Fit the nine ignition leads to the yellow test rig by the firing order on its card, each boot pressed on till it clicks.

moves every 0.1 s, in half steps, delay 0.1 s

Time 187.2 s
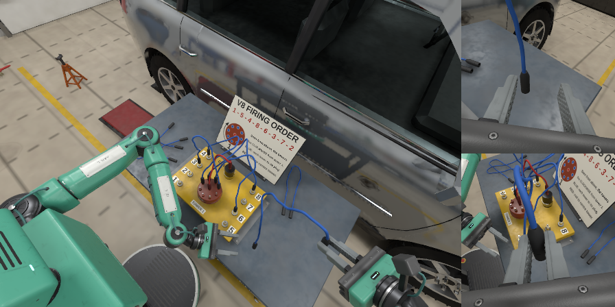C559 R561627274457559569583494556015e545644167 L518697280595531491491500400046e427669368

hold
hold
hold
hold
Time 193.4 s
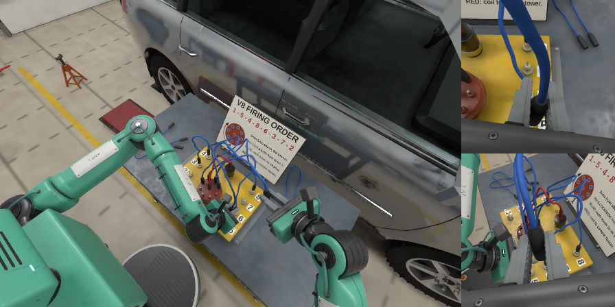C559 R528631304457559569583494556015e548635179 L515696316549569553569506428015e434646361

R467516535503496503500e507494528 L436536579518450478500e493490504
R482526525503492503500 L442544577517452480500e501458489
R496546524504490505500 L452550574515458487500e507450481
R507566528504486505500 L461554572509464495500e509460480
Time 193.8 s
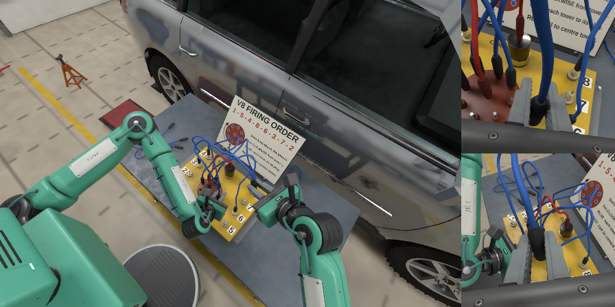C559 R523636312454557567580495559015e550633185 L502704333536554576590500456015e432643362

R519584529502484506500 L477544560504478499500e504478489
R526592525501484507500 L492530543500492500500e497502503
R530594517501486507500 L497514521
R530594509501486504500
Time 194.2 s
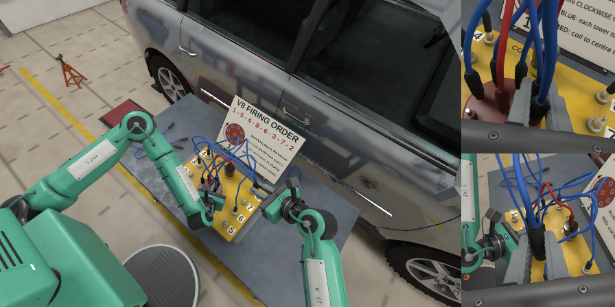C559 R528654317443554562573498568015e553640190 L499713345526552581595501469015e432637360

R528594508501486504500 L497498497
R525594511502486506500e511538532
R520596517502484506500e511538538
R516596523504484505500e511542551
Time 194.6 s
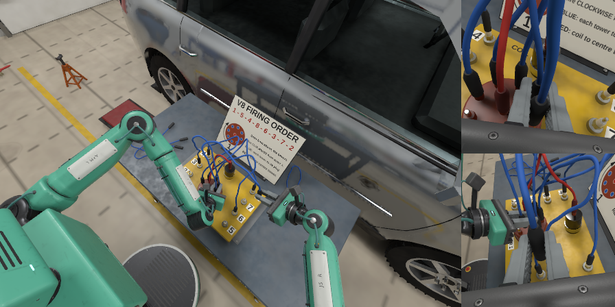C559 R534675320435550557566500575015e555649195 L499713344526552581595501469015e432638361

R512596527505484506500e509544555
R507596528506486508500
R500594528508486506500
R493594532507484505500
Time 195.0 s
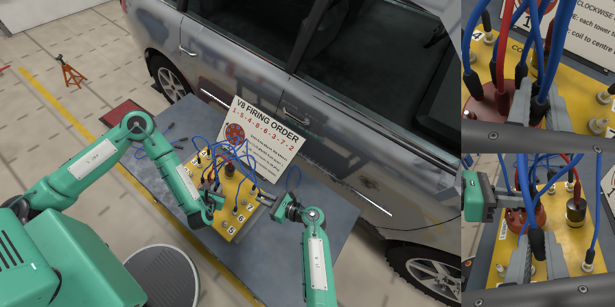C559 R537693325427545551557500582015e557658205 L499713345526552581595501469015e432638361

R482590535505484506500
R472586536504486507500e493554573
R466574531502488506500e491544564
R465560524503490503500e491536555
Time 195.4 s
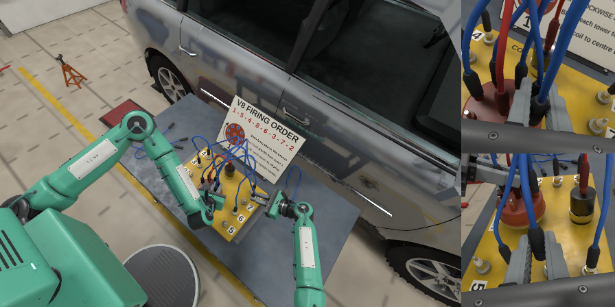C559 R533715333418538543546500589015e557670219 L499713345526552581595501469015e432638361

R470542517
R476526512
R485512504500500500500
R493502501
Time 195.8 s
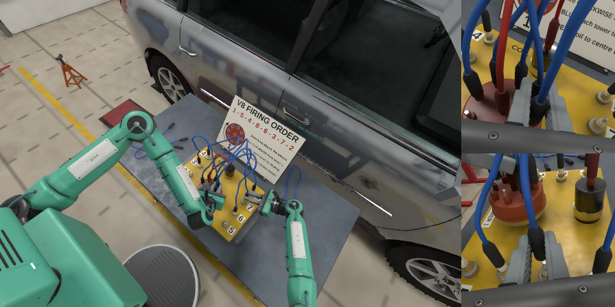C559 R528724336416537541543499590015e556676225 L499713345526552581595501469015e432638361

hold
hold
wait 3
R497506500501500502500 L498508504
R497516503 L499516506500500497500
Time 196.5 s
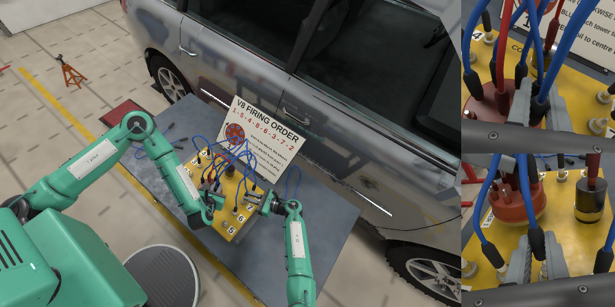C559 R528724336416536540543500590015e555676226 L499713345526552581595501469015e432638361

R497520503500500503500 L501520504
R497518500 L498518501
R497516500 L497522500
R498518501 L497528503
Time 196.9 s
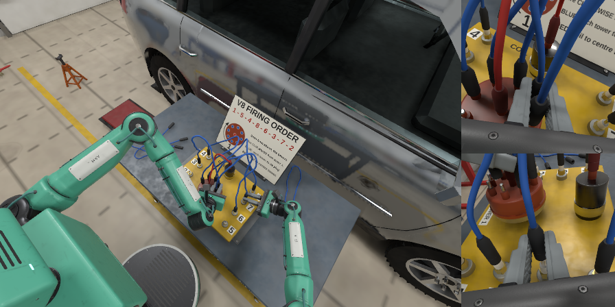C559 R528727337415535541543500590015e555679227 L500715345527551582595499469015e433640361

R498522501 L498534504
R500526503 L498542507
R498534501 L499546508
R497534500496498498500 L500548510
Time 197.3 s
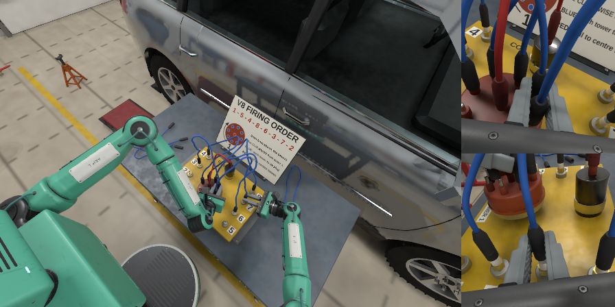C559 R528730337416534541544499590015e554681228 L499718344528549583595499469016e434643360

R497526500 L500548510
hold
hold
hold
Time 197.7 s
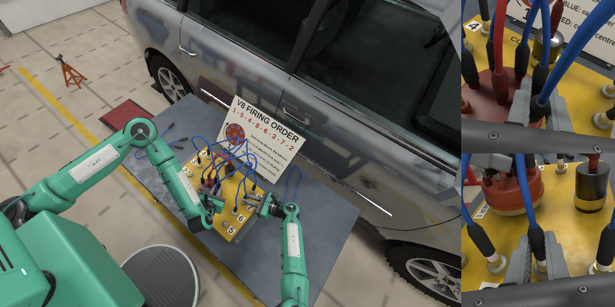C559 R528732337415534541543499590015e553683229 L499720344527550582595499469015e434644360

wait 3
L501538514
L501542514
hold
hold
